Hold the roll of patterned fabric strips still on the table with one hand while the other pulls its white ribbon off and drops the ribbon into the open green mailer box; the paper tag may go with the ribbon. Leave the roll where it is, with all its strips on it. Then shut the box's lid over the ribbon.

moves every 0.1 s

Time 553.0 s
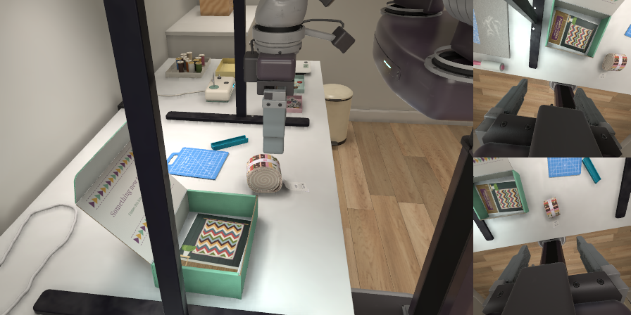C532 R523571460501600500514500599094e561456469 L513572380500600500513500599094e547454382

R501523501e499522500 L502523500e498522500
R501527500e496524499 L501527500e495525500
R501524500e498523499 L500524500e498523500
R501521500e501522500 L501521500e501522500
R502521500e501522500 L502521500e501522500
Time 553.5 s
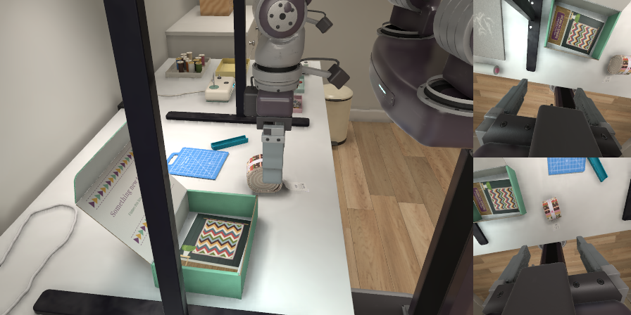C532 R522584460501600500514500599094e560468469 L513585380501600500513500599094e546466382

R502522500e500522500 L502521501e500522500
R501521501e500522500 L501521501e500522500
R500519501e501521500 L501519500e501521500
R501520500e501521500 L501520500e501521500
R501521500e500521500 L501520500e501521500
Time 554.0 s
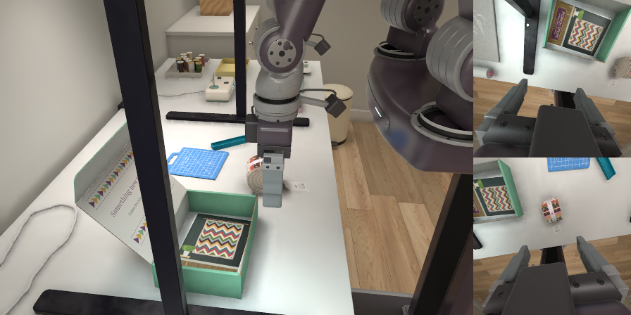C532 R523596460501600500514500599094e560480469 L513597380500600500513500599094e546478382

R502521500e500521500 L501520500e500521500
R501520500e500521500 L501520500e500521500
R501517500e502519500 L501518500e502520500
R501513501e505517501 L501513501e505517500
L501505501
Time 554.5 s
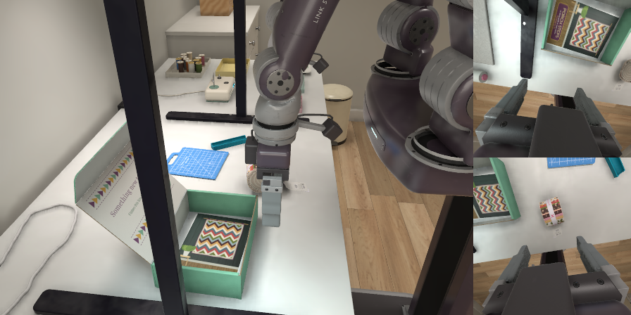C532 R523605460501600500514500599094e561490469 L513606380500600500513500599094e547488382

hold
L501499500
R501501500
hold
L501500501500500500468
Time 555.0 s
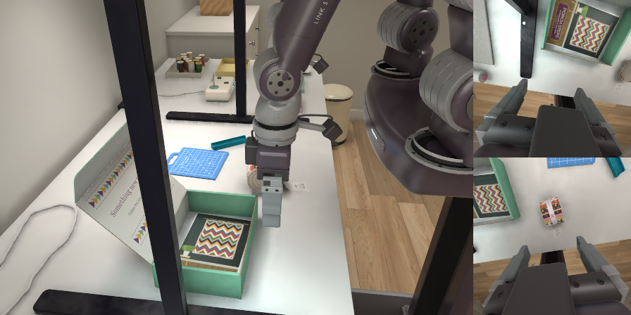C532 R523605460501600500514500599094e562491469 L513606380500600500513500599094e547488382

R497502503500499500500 L503503506
R492504508500498499500 L506507513500499501500
R484508515500497498500 L510513526500498501500
R477511520500497498500 L513519538500497501500
R473514524500496497500 L515523546500497501500
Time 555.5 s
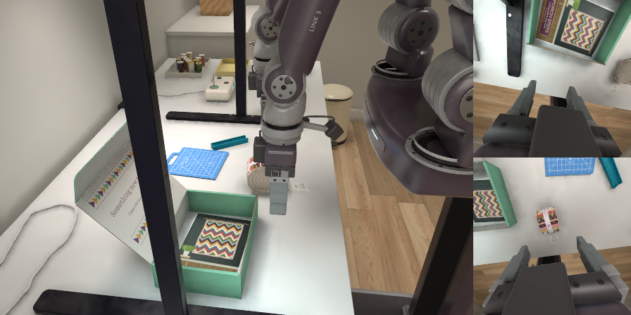C532 R515609466504600500510500600094e555495471 L517613393499600499510501600062e544491388

R472515525500495497500 L516525549501497501500
R472515525500495497500 L517525550501497501500
R473513524500495497500 L517523550501497501500
R479510520500496498500 L517521551
R485507514500497499500 L517521552502498501500
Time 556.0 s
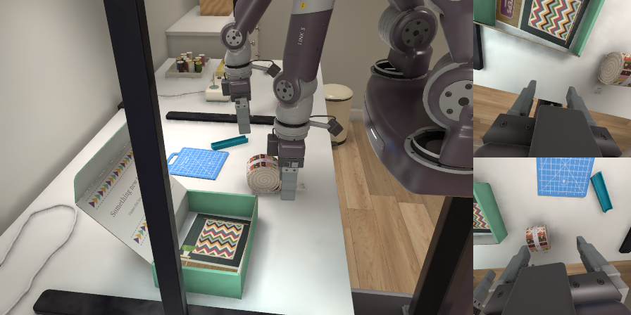C532 R501616478510599499501501600094e541505477 L524625419498600499505501600062e541500407

R492504507 L517521552502497501500
R498501502 L516520551501497500500
L516521552501498500500
L516521550502498501500
L516522545502498501500
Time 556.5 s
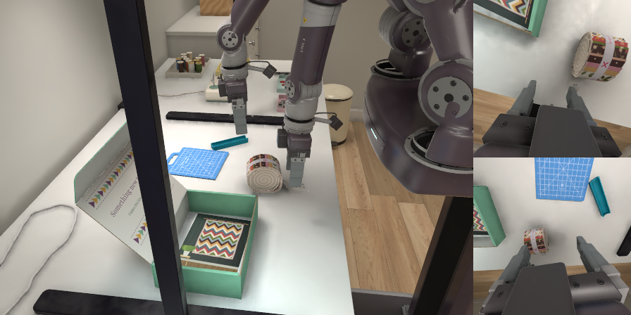C532 R499617479510599500500500600094e539507478 L531636445496600499500501600062e546512427

L516523538
L516525532
L515524526
L512520520
L509516515
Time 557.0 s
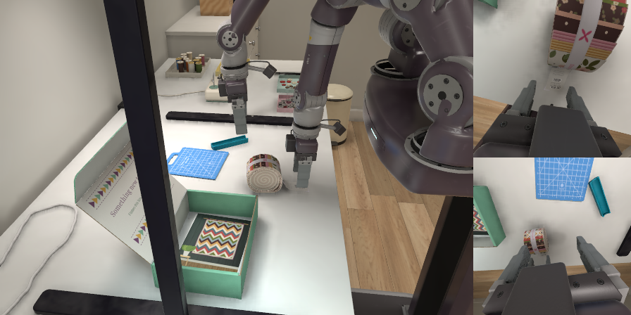C532 R499617479510599500500500600094e539507478 L538648460496600499500501600062e551525440

L506509509
L503503503
hold
hold
hold
hold
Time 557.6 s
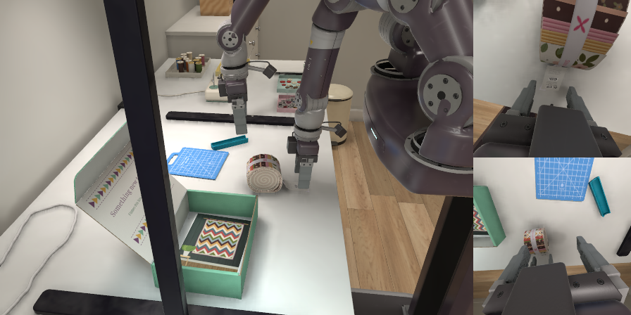C532 R499617479510599500500500600094e539507478 L539650461496600500500500600062e551527442

R501498498 L501498499
hold
hold
hold
L500500499
L500502498500501500500
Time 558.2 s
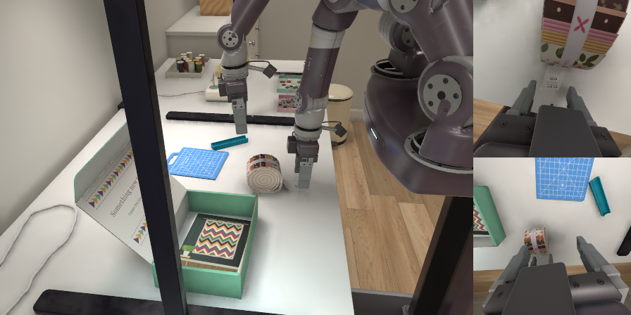C532 R500617479510599500500500600094e539507478 L539650461496600500500500600062e551527442

L501504498
L501505497500502500500
L500505497500502500500
L500505497500502500500
L500505498500502500500
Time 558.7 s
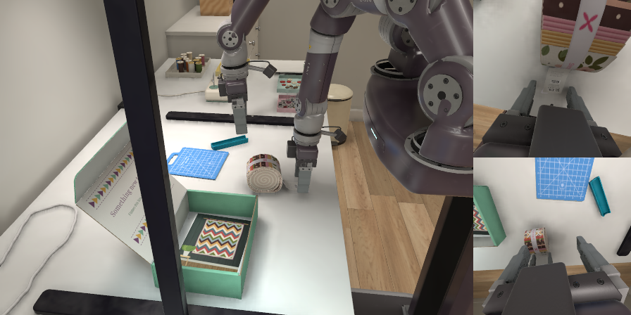C532 R499617479510599500500500600094e539507478 L538653460497600500503500600062e551529442

L501505499
L501504500
L501504499
L501504499
L501504499
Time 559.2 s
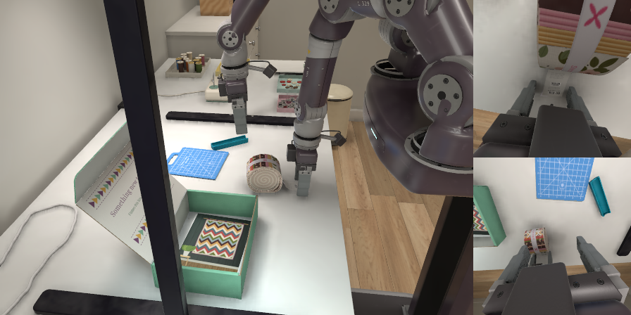C532 R500617479510599500500500600094e539507478 L538655460497600500504500600062e550532443

L500504499
L501499499
hold
hold
hold
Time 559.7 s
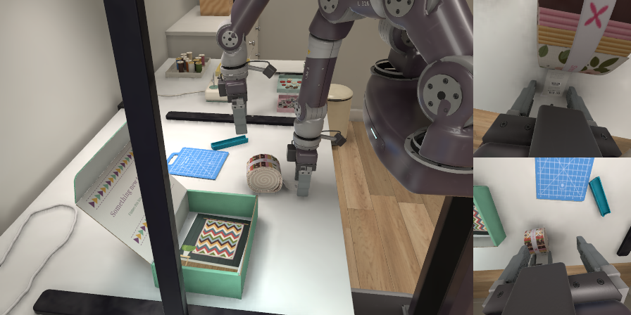C532 R499617479510599500500500600094e539507478 L539655460497600500504500600062e550532443

hold
hold
L500499499500500500460
L500499499500500500460
L500500499500500500475
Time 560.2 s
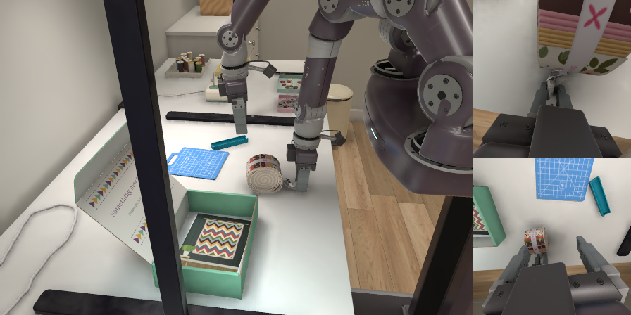C532 R499617479510599500500500600094e539507478 L538655460497600500504500600020e550532443

L501500499
hold
hold
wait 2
L501497499
L501491499
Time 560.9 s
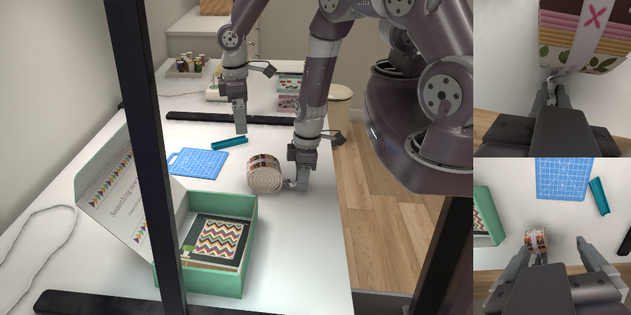C532 R499617479510599500500500600094e539507478 L538654460497600500504500600020e550531443

L500488502500498500500
L500489506500494500500
L499492510500489500500
L499496514500486500500
L499499516500484500500
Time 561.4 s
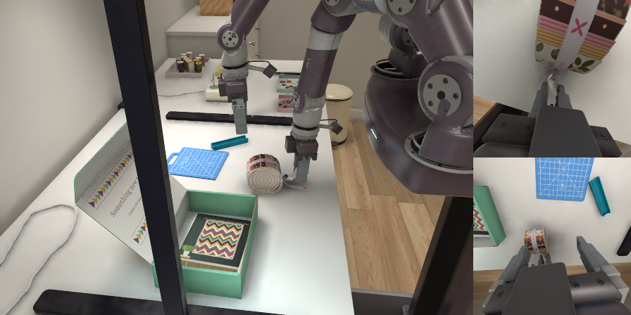C532 R500617479510599500500500600094e539507478 L538651465497600499487501599020e551529443

L499499517501483500500
L499500516501483500500
L499501516500484500500
L499503514500486500500
L499506511501490501500
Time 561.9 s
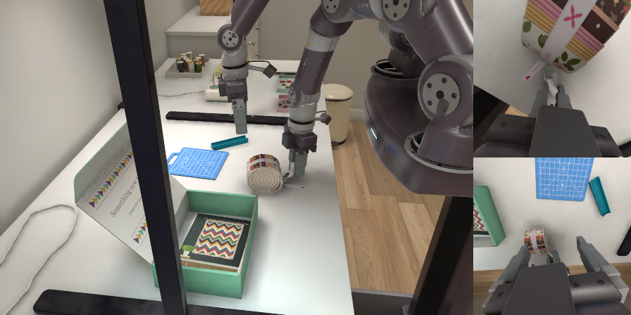C532 R500617479510599500500500600094e539507478 L537652474497600498459501591020e552532446

L500507506500494501500
L501503502500498500500
hold
L500499499
hold
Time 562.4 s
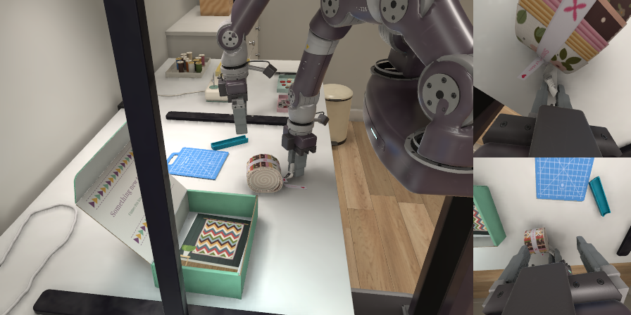C532 R500617479510599500500500600094e539507478 L537653475497600498457501590020e552535447

L501499499500500500526
L501499499
hold
hold
L500496499
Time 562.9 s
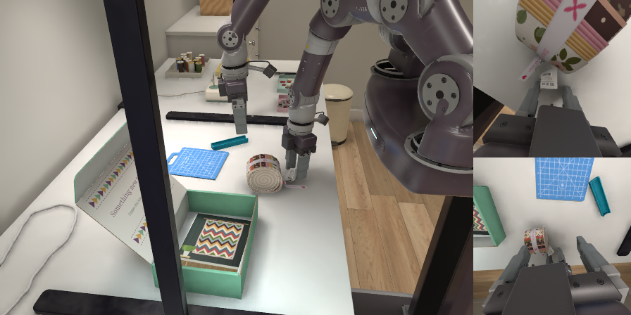C532 R500617479510599500500500600094e539507478 L537653475497600498456501590046e552535447

L500489500
L501481499501501500500
L502476498501502500500
L502478495500506500500
L504487491500512500500
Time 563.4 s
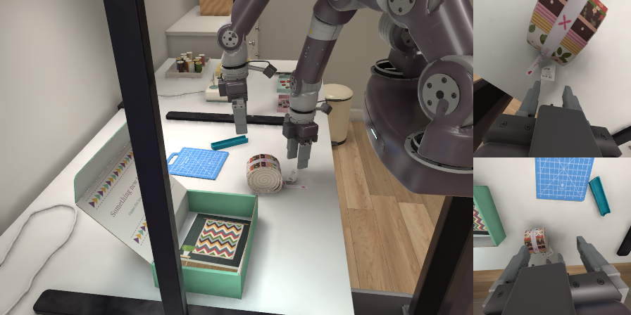C532 R500617479510599500500500600094e539507478 L537644474497600499463500593046e553527444

L505496487500516499500
L506500486500517499500
L506500486500518499500
L506500486500517499500
L506501485500517499500
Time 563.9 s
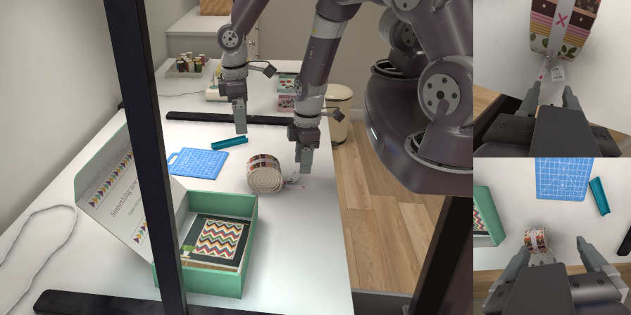C532 R499617479510599500500500600094e539507478 L540644467499600500490500600046e554524442

L505501485500517499500
L503503484500513499500
L502506484500506499500
L500506487500502500500
L500503493
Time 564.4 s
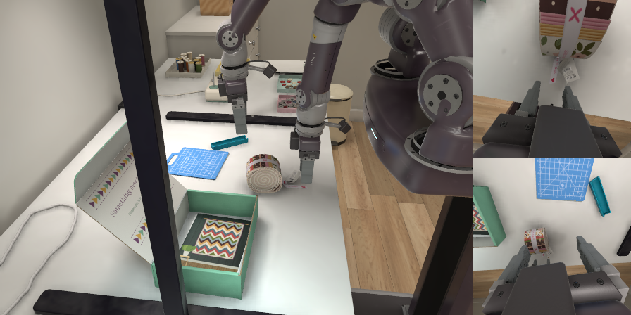C532 R499617479510599500500500600094e539507478 L541646459500600500509500600046e552524440

hold
hold
hold
R503503493500500499500 L500502499500500500482
R506509485500500498500 L500505498
R510516474500500497500 L499509497
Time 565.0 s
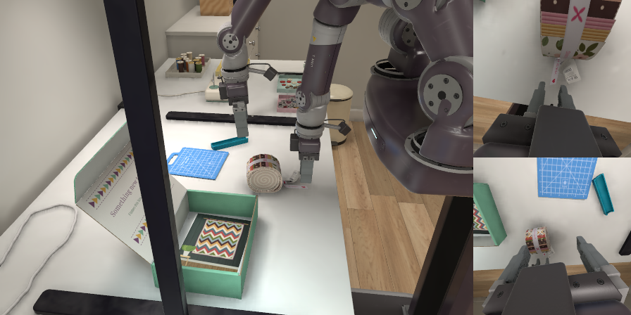C532 R501618476512599500501500600094e538508476 L541648459500600500509500600028e552525440

R514523467500500495500 L499513496500501500500
R515530470500500496500 L499514497
R513535479500500497500 L500512499
R510537489 L501508502
R509536496 L501505505
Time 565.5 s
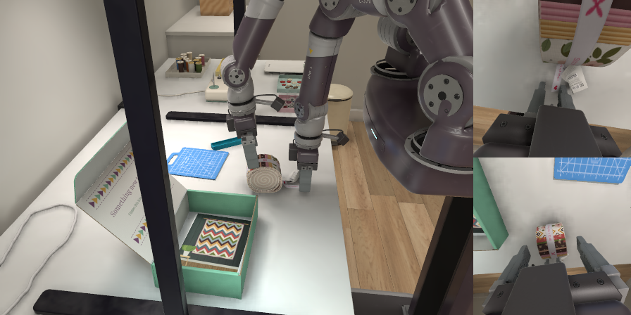C532 R507635464518598500501499600094e532519468 L540654459500600500510500599028e550531442

R507532499 L501503505
R506528499 L501503502
R505524499 L501502500
R504517499
R503509500
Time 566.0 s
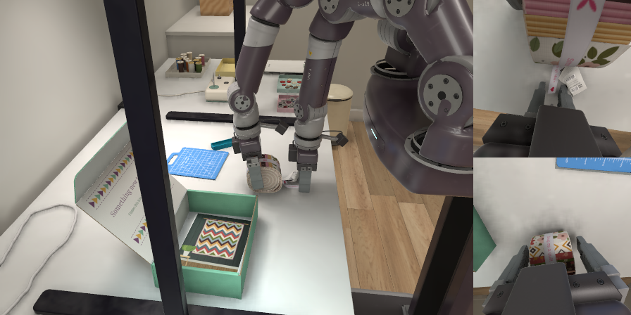C532 R510649464518598500501500600094e528529467 L540655460500600500510500599028e550532443

R501502500
hold
hold
R501499499500500500460 L501500499500501500472
hold
hold
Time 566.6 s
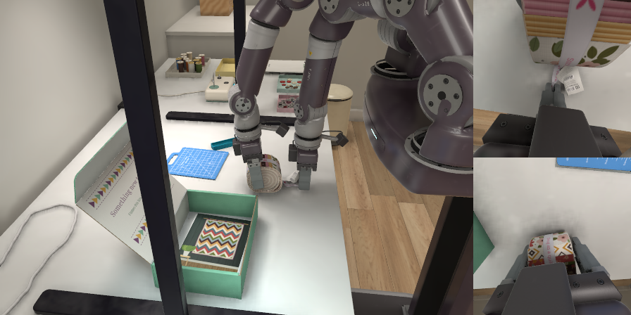C532 R510650464518598500501500600067e528530467 L540655460500600500511500599002e550532443

hold
L500500500
hold
hold
hold
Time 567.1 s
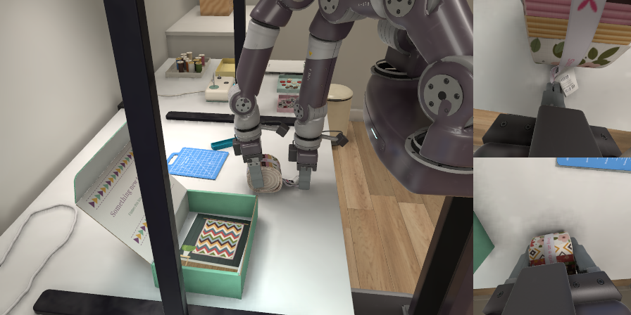C532 R510650464518598500501500600067e528530467 L540655460500600500511500599002e550532443

R500500500500500498500 L500499499501500501500
R499500500500500496500 L500498497502500501500
R498500500500500494500 L500498496502500500500
R497500499500500491500 L501497496502500500500
R497500500500500489500 L501497496502500500500
